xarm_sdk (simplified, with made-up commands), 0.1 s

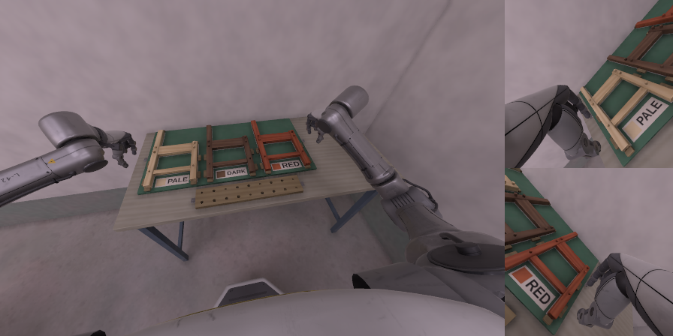R 639 -366 182, 2 -15 -99, 99 15 0, 30, tips 13 19 134, 16 83 136, 7 47 80, -11 43 71. L 637 361 182, 2 16 -99, -99 15 0, 31, tips 13 -18 134, 16 -83 136, 7 -47 80, -11 -43 71. Base. Camera 131 -13 638, 63 -11 -77, -17 -98 0
right.set_servo_cartesian([639.4, -366.5, 182.0, -180.0, 8.9, 98.6])
right.set_gripper_position(249)
right.move_thumb(13.4, 18.6, 133.6)
right.move_index(16.0, 83.2, 135.6)
right.move_middle(7.2, 47.2, 80.4)
right.move_ring(-10.7, 43.4, 71.3)
left.set_servo_cartesian([637.1, 360.6, 181.6, 180.0, 9.1, -98.6])
left.set_gripper_position(251)
left.move_thumb(13.3, -18.4, 134.2)
left.move_index(16.4, -83.1, 135.7)
left.move_middle(6.8, -47.4, 80.3)
left.move_ring(-11.0, -43.3, 71.4)
base.move(0.0, 0.0, 0.0)

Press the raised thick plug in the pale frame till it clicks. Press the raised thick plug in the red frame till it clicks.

finish()
